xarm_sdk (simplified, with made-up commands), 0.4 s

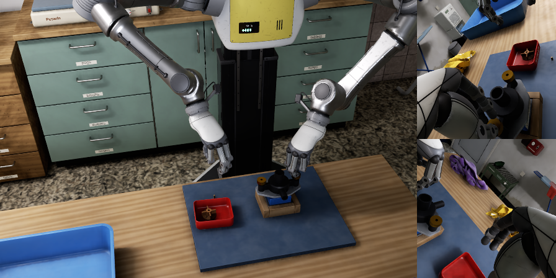R 591 -229 199, 0 0 -100, 92 39 0, 59, tips 12 13 134, 26 88 135, 7 89 135, -11 43 71. L 600 3 146, -1 0 -100, -69 73 0, 7, tips 17 -39 134, 26 -62 136, 7 -63 136, -11 -43 71. Base. Camera 1642 -365 1061, -80 9 -59, 13 99 -3
right.set_servo_cartesian([590.7, -228.8, 199.4, 179.8, -0.2, 112.7])
right.set_gripper_position(486)
right.move_thumb(12.5, 13.4, 133.8)
right.move_index(25.7, 88.4, 135.3)
right.move_middle(6.9, 89.2, 135.3)
right.move_ring(-10.8, 43.3, 71.0)
left.set_servo_cartesian([600.2, 2.8, 146.2, 179.8, -0.5, -136.6])
left.set_gripper_position(57)
left.move_thumb(16.7, -39.3, 134.4)
left.move_index(25.7, -62.3, 135.5)
left.move_middle(7.1, -62.6, 135.9)
left.move_ring(-10.7, -43.1, 71.5)
base.move(0.0, 0.0, 0.0)

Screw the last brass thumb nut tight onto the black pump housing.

right.set_servo_cartesian([590.8, -229.0, 199.1, 179.8, -0.2, 112.7])
right.set_gripper_position(487)
right.move_thumb(12.1, 13.3, 133.8)
right.move_index(25.7, 88.5, 135.1)
right.move_middle(6.9, 89.1, 135.3)
right.move_ring(-10.8, 43.3, 71.1)
left.set_servo_cartesian([600.3, 1.7, 144.8, 179.9, 0.0, -82.7])
left.set_gripper_position(56)
left.move_thumb(16.5, -39.4, 134.4)
left.move_index(25.6, -61.7, 136.3)
left.move_middle(7.1, -62.1, 135.8)
base.move(0.1, 0.1, 0.0)
